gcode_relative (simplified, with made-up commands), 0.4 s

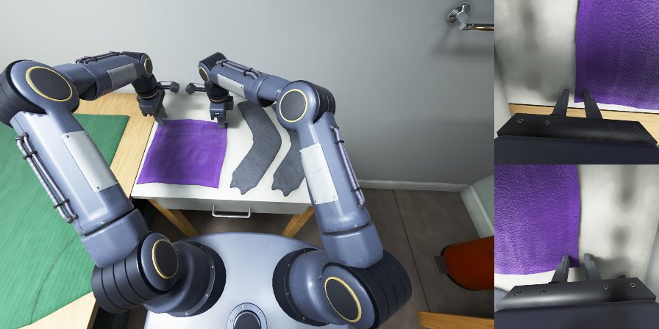R 571 123 815, 0 0 -100, 100 0 0, 28. L 574 345 815, 0 0 -100, -100 0 0, 28. Base. Head 3 60. Camera 40 5 1445, 49 3 -87, 5 -100 0

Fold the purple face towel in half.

T1 G91 G1 X0.3 Y0.1 Z2.4
T2 G91 G1 X0.3 Y0.0 Z2.5
